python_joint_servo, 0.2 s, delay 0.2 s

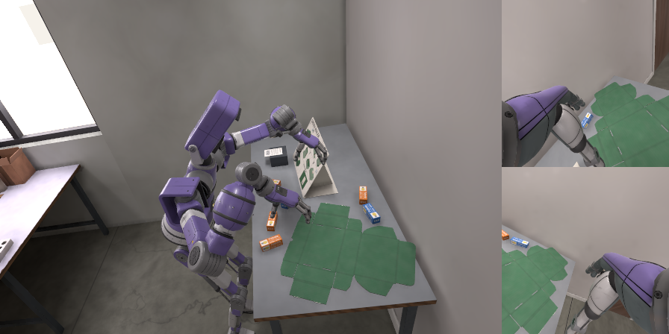R joints 111 63 -46 117 -100 105 -134, 445 -267 446, 0 0 -100, 100 0 0, 96, tips 15 -12 123, 21 106 124, 4 106 125, -13 107 122. L joints 108 34 -51 109 68 -106 54, 495 91 413, -4 -3 -100, -99 17 4, 96, tips 15 12 123, 21 -106 124, 4 -106 125, -13 -107 122. Torso joints 468. Base. Camera 591 -1043 1226, -24 78 -58, 97 18 -17
right.servo_j([1.945, 1.108, -0.811, 2.036, -1.749, 1.833, -2.343])
right.gripper.move(0.096)
right.move_thumb(0.015, -0.012, 0.123)
right.move_index(0.021, 0.106, 0.124)
right.move_middle(0.004, 0.106, 0.125)
right.move_ring(-0.013, 0.107, 0.122)
left.servo_j([1.893, 0.594, -0.896, 1.897, 1.189, -1.854, 0.935])
left.gripper.move(0.096)
left.move_thumb(0.015, 0.012, 0.123)
left.move_index(0.021, -0.106, 0.124)
left.move_middle(0.004, -0.106, 0.125)
left.move_ring(-0.013, -0.107, 0.122)
torso.move(0.468)
base.move(0.000, 0.000, 0.000)

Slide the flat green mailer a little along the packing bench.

right.servo_j([1.947, 1.107, -0.810, 2.036, -1.748, 1.835, -2.342])
left.servo_j([1.556, 0.576, -0.772, 1.794, 1.060, -1.609, 0.512])
